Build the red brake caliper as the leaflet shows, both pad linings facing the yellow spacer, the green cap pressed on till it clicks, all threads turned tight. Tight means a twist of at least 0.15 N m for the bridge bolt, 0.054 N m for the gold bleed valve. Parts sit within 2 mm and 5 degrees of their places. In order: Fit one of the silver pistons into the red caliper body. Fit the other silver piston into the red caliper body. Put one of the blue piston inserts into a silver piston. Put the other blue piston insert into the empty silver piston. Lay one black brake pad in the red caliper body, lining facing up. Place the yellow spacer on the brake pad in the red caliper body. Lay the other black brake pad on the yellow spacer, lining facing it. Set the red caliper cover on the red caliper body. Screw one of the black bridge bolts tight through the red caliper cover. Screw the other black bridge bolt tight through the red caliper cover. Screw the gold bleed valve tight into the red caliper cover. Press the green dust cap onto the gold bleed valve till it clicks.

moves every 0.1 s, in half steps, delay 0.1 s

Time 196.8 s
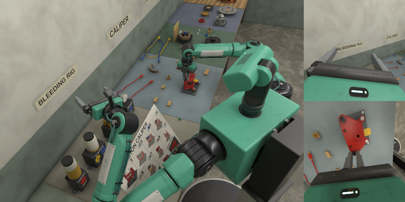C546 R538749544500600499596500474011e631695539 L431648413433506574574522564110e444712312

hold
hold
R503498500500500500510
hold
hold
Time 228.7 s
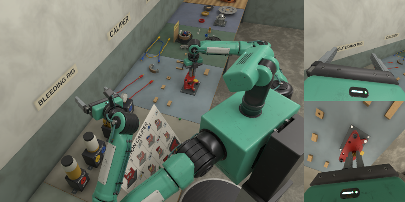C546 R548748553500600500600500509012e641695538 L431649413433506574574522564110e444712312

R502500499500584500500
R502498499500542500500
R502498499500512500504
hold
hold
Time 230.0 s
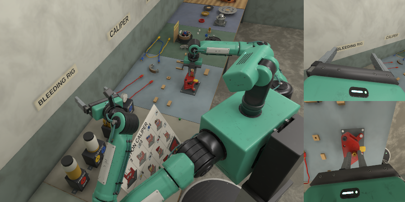C546 R548747553500600500596499472021e641696538 L431649413433506574574522564110e444712312

R502458496
R500448490
R496456475503490500500
R488472453506474501500
R478486428508456501505e484490503
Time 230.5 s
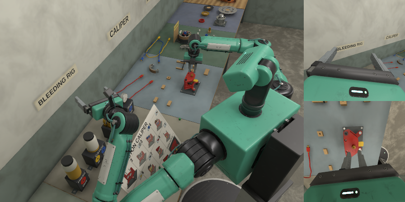C546 R547737548500600502598500480021e640692539 L431648413433506574574522564110e444712312

R469494404511444501500e470490504
R465502389514438502500
R463506384514434502500
R463512384512432503500
R464522385512432506500
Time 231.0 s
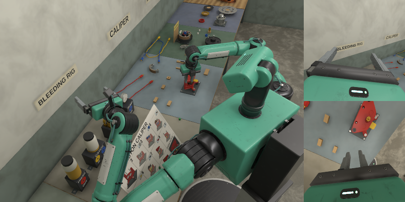C546 R537738520495599513593500536026e630691539 L430648413433506574574522564110e444711312

R464532385511432507500
R464538388510432510500
R466542394509432511500e447522494
R472544404509432511500e458522495
R477548424506446508500
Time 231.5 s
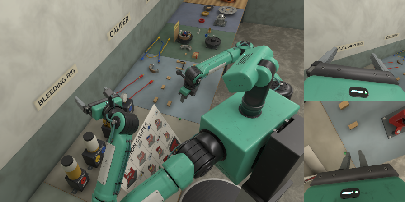C546 R528748492478596514553500585026e616696539 L430648413433506574574522564110e444711312

R484560438502468506500
R489560460501486504500
R498560481
R502546496
R504530502
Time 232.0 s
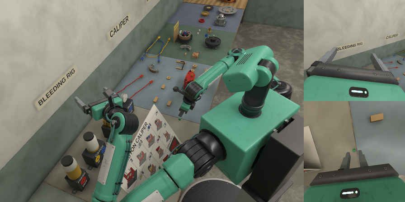C546 R525763482473596512539500592026e610706537 L430649413433506574574522564110e444711312

R504518502
R503508500
R502504499
hold
hold
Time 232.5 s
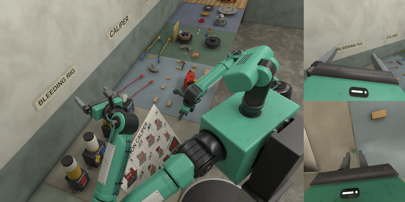C546 R525766482473596512540500592026e610708536 L430649413433506574574522564110e444711312

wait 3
R499508498
R495518497
R495524497
R499522498
R502516499e500502500
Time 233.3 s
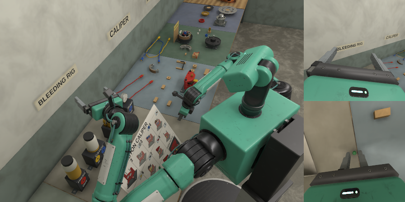C546 R524770482473596512540500592026e609710536 L430649413433506574574522564110e444711312

R504510499
R503504500
R502504499
R502500499
hold
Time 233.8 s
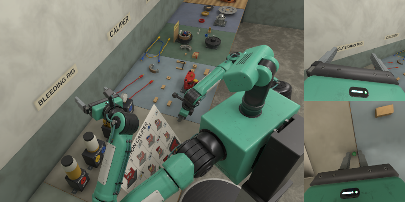C546 R524773482473596512540500592026e609711535 L430649413433506574574522564110e444712312

R503498500500500500474
hold
hold
hold
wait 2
R504482499
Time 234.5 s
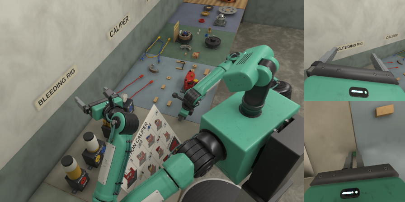C546 R524773482473596512540500592012e609711535 L430649413433506574574522564110e444712312

R503460500
R504436505
R507422512500502500500
R517414540500516500500
R527416568500532500500e547448514
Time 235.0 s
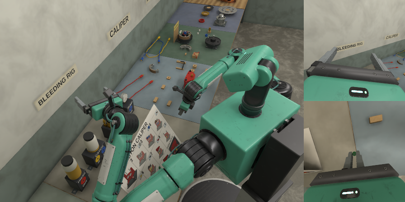C546 R524759484473596512541500591012e610705537 L430649413433506574574522564110e444712312

R534424591500542500500e561452512
R536436599500548500500e563462508
R538446605500550500500e566468506
R540452607500548500500e564472503
R542460610500548500500e561480500
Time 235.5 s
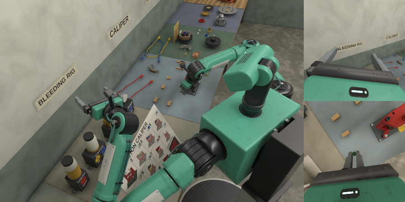C546 R534740512481596522577501564012e629692539 L430649413433506574574522564110e444712312

R543468614502548499500e552484497
R544480616502546499500e549488497
R543492614503546500500
R540498607501548502500
R534502593500548500500
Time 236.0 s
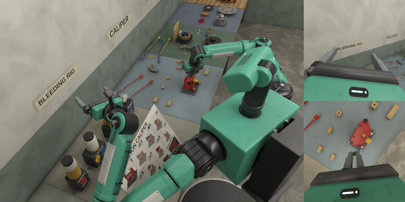C546 R545736542492596528597501525012e641690538 L430648413433506574574522564110e444711312

R528510570502530499500
R519516546503512500500
R510518522
R505516506500500500500
R502510499
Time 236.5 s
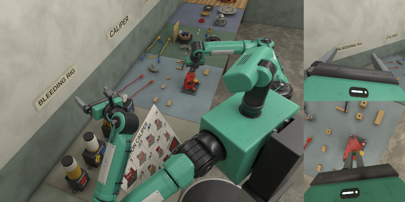C546 R549740554497596529599500511012e644692538 L431648413433506574574522564110e444711312

R500504497
hold
R502500499
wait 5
R503500497
R502502496
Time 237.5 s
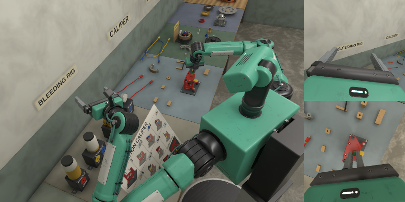C546 R548741554497596529599500511012e644692538 L431649413433506574574522564110e444711312

R502506496
R502508496
R503508497
R503508500
R503508500
